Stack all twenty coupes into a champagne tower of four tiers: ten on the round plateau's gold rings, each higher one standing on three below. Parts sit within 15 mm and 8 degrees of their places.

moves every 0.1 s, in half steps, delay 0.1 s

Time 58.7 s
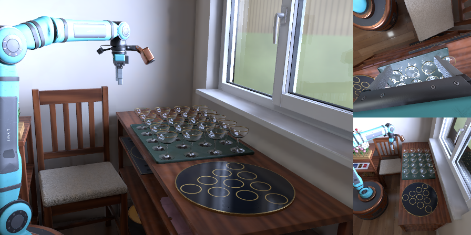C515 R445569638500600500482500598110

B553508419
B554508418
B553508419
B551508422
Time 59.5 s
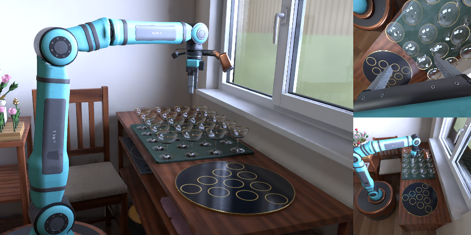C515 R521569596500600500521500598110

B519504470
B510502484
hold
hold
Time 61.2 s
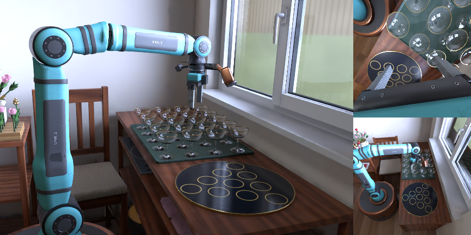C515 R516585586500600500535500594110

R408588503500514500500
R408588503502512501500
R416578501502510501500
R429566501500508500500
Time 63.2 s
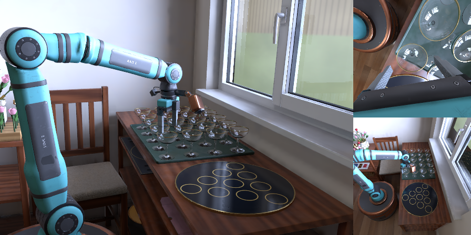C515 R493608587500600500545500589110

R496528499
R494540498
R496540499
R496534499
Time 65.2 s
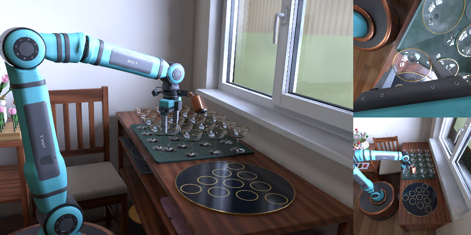C515 R498605579500600500545500589087

R574466401
R580480396
R582488396
R583494397
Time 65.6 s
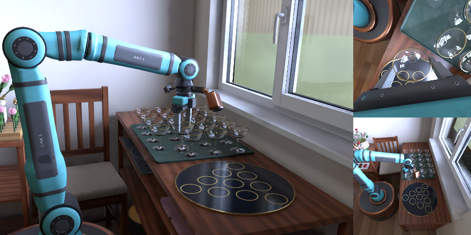C515 R512600562499600501545500589087

R585498399
R589502401
R591506401
R592510404
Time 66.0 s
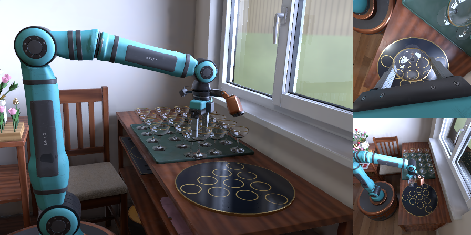C515 R527601544500600501545500589087

R591512405
R595514408
R597514409
R598516412
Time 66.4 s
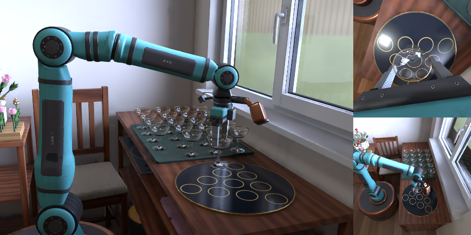C515 R544603528499600501545500589087

R600516412
R601516415
R603516417
R604516421
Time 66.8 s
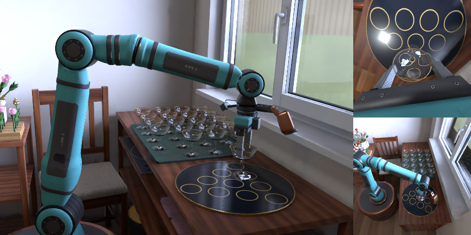C515 R560606515500600500545500589087

R603516423
R594514431
R581512442
R560508459
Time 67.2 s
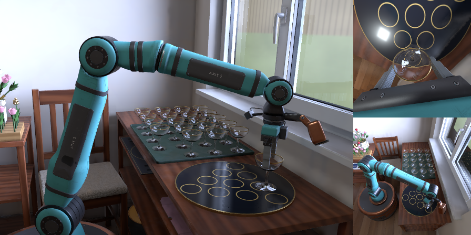C515 R580610500499600500545500589087

R539504474
R518500487
hold
hold
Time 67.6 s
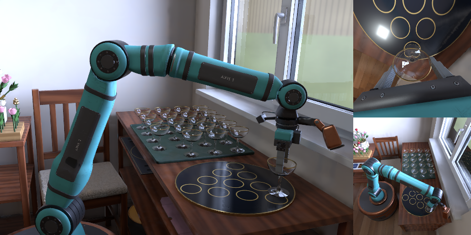C515 R585611497500600500545500589087

hold
R498510499
R498520499
R498528499
R498524501
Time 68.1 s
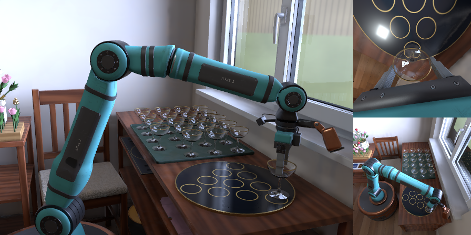C515 R585613497500600500545500589087

R498518501
R498510501
hold
R498500499500500500515
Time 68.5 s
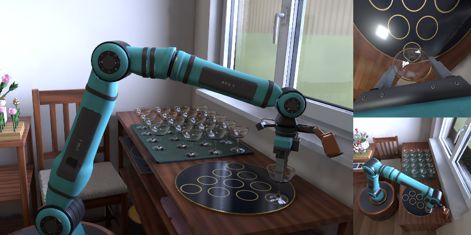C515 R585617497500600500545500589087

hold
hold
hold
R498494499
R498486499
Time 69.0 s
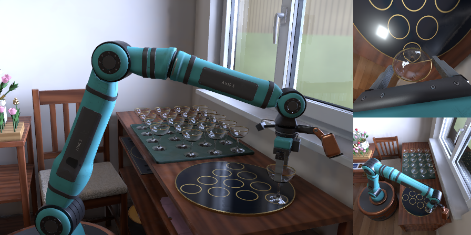C515 R585617497500600500545500589102

R498472499
R498448499
R498426501
R490420512
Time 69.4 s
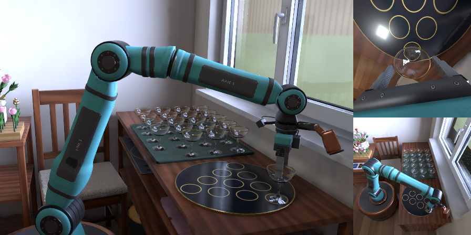C515 R585611497500600500545500589102

R480426526
R462444554
R446456578500500500509
R434472600
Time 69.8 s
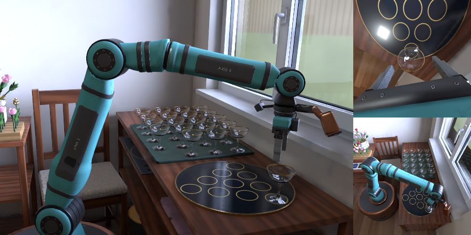C515 R581599503500600500545500589102

R428484606
R426494608
R425496610
R425500610
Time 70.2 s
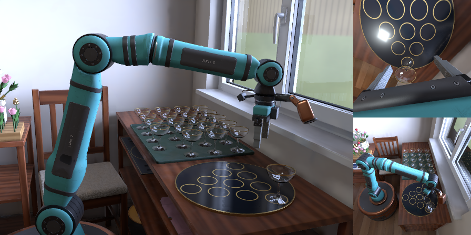C515 R569597522500600500545501589110

R425502610
R425506610
R425506610
R427508610
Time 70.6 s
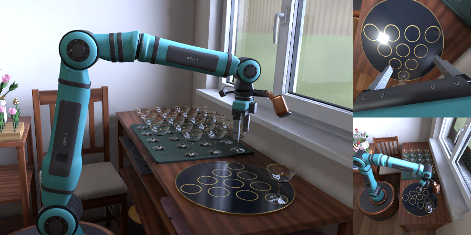C515 R556598542500600499545501589110

R425508610
R425510610
R426510608
R428512608
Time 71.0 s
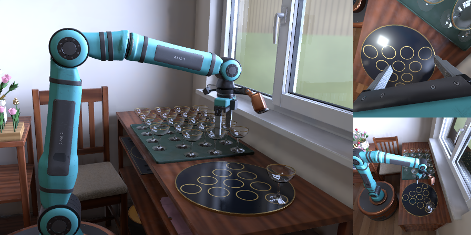C515 R543600561500600499545501589110

R428514608
R425516610
R428516606
R435520596
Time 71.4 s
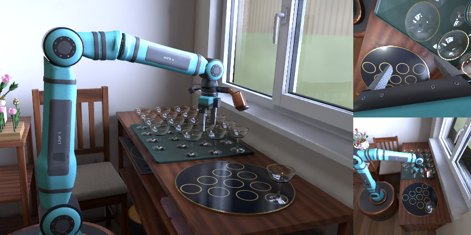C515 R531603578500600499545501589110

R445520582
R461520557
R473516536
R487510515
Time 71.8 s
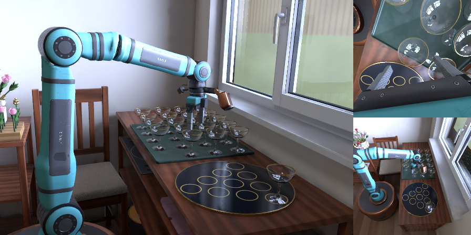C515 R521607595500600499545501589110

hold
hold
hold
R498512499
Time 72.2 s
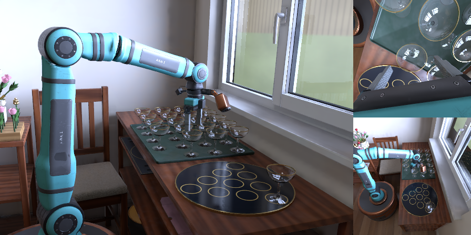C515 R520608596500600500545500589110

R498528499501500498500
R498542499
R496542499
R496534499
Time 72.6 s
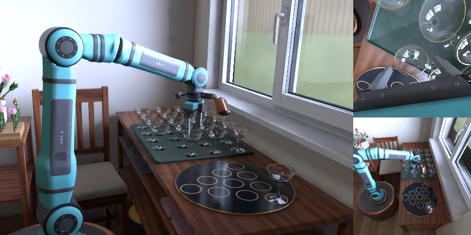C515 R520614596500600500545500589110

R498522499
hold
hold
hold
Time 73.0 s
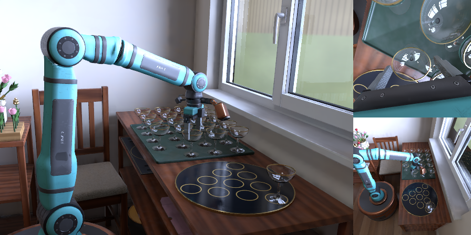C515 R520618596500600500545500589110

R496498499500500500472
hold
hold
hold
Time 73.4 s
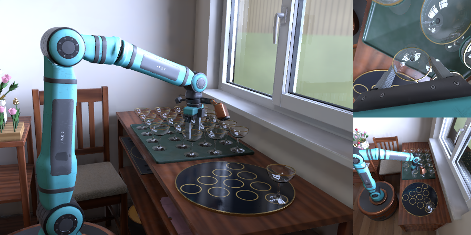C515 R520618596500600500545500589087

R499490498
R499480498
R504466485500498500500
R512458464500494500500
R527456435500490500500
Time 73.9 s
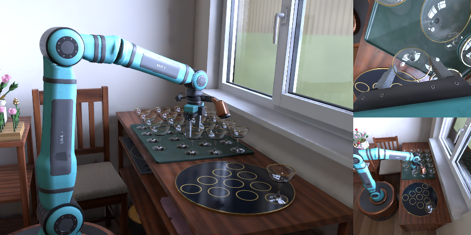C515 R520614595500600500544500590087

R539462407500484500500
R549470387500478500500
R552480377500474500500
R553484374501472498500
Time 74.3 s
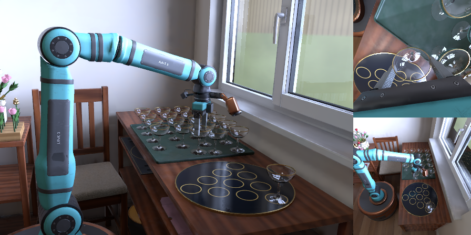C515 R528608579500600501534500594087

R553488374499470498500
R553490372499468498500
R553492372498466499500
R555494372498466499500
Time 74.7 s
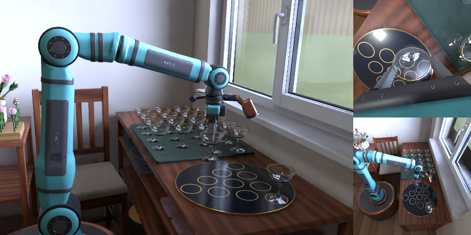C515 R539607553500600501514499599087

R555496372498466499500
R555498374498468499500
R553498372500468500500
R553500374501470498500
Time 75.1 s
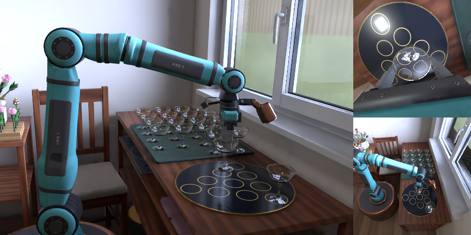C515 R549607531499600501493499600087

R553502372501472498500
R551506379498476499500
R546510390498480499500
R537512415498484499500
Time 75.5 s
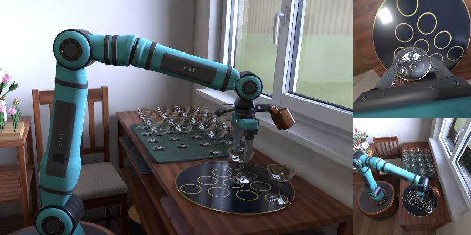C515 R558608510500600501477499597087

R523514442
R511510470498494499500
R503506488
hold
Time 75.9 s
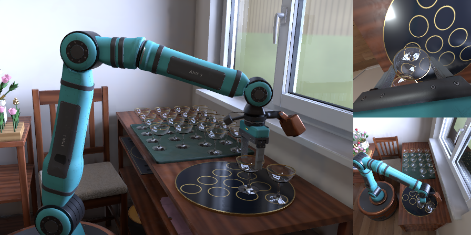C515 R562610502500600500473500596087

hold
R498498499
hold
R498504501502500501500
R499514504504500501500
R499524504506500502500
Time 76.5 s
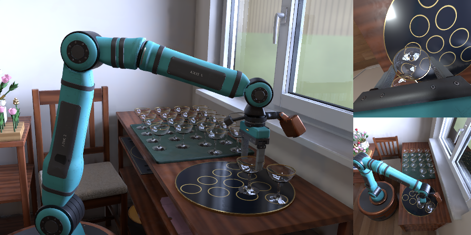C515 R562611502500600501473499596087

R499526502
R498520501504500501500
R498512501
R498506499
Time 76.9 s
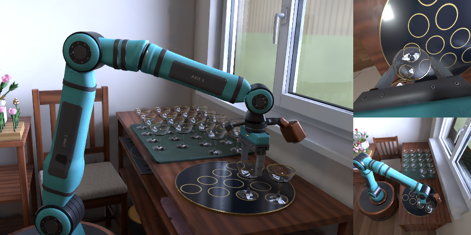C515 R562616502499600503473496596087

hold
R498506499500500500515
hold
hold
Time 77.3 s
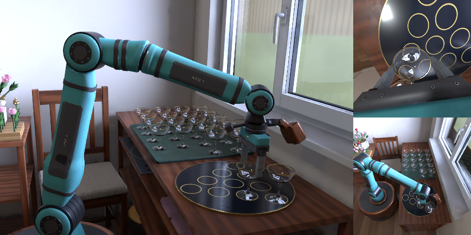C515 R562617502498600504473496596102

hold
R498490499498500499500
R499480498495500496500
R498458501493500496500
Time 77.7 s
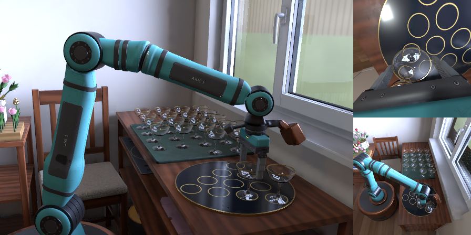C515 R562616502498600503473497596102

R496432507
R495414526498496499500
R491412552500492500500
R487426582500486500500
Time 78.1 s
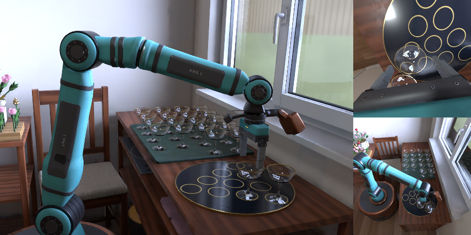C515 R561605505500600500471500596102

R482444607500480500500
R479466623500474500509
R479484631500470500500
R479500633502468501500
